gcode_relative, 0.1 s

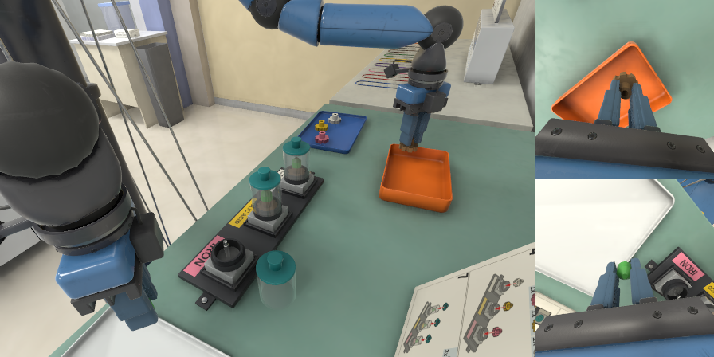R 355 -285 111, 0 1 -100, -66 75 0, 20. L 631 274 80, 0 0 -100, 77 64 0, 17. Base. Camera 574 -387 403, -35 74 -58, 92 39 -7

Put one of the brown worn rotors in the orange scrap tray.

T1 G91 G1 X0.0 Y0.0 Z0.0 A0.0 B0.0 C0.0 S0.0
T2 G91 G1 X1.0 Y0.8 Z-10.2 A0.0 B0.0 C0.0 S0.0
